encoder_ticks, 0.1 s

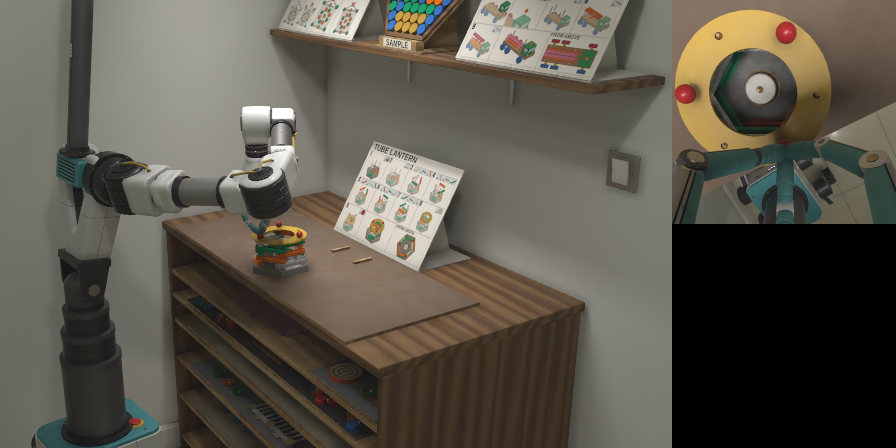R joints 112 71 -85 122 -77 103 27, 392 -260 128, 1 0 -100, -90 -44 -1, 0, tips 0 -4 199, 6 4 199, -5 4 199. Torso joints 246. Base. Camera -819 -2055 863, 60 73 -32, 77 -63 0
3321,2852,1082,3441,1177,3217,2356,0,0,-4,199,6,4,199,-5,4,199,246,0,0,2048

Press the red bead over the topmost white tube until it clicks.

3313,2854,1077,3440,1170,3212,2351,0,0,5,197,-3,-2,196,6,-4,196,244,0,0,2048
